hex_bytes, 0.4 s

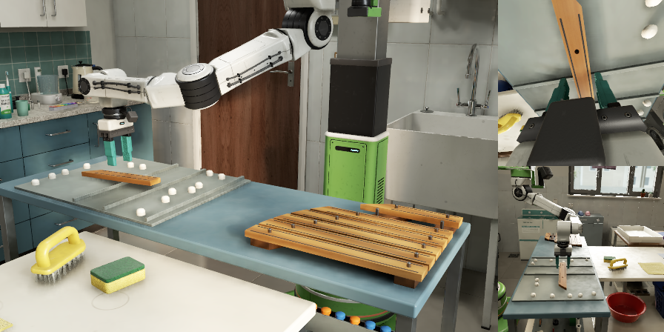R -379 392 1494, 5 100 -3, 54 -1 84, 51. Base. Camera 470, 0 27 96, 100 0 0

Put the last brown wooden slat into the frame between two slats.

7F87FF8F080C7F97FF74C800800800
